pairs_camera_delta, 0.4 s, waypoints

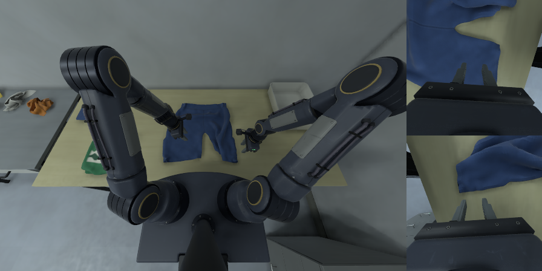R 225 67 759, -16 46 87, 5 -88 48, 36. L -102 1 777, 32 44 84, 8 87 -49, 36. Base. Head 0 62. Camera 813, 0 -47 -88

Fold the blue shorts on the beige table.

R: position x=-22 y=+30 z=+14 rotation rx=+0.7 ry=-0.1 rz=-3.5 grip=-3 | L: position x=+134 y=+41 z=+11 rotation rx=+0.8 ry=+4.4 rz=+0.7 grip=-1 | base forward=+0 left=+0 turn_left=+0.0
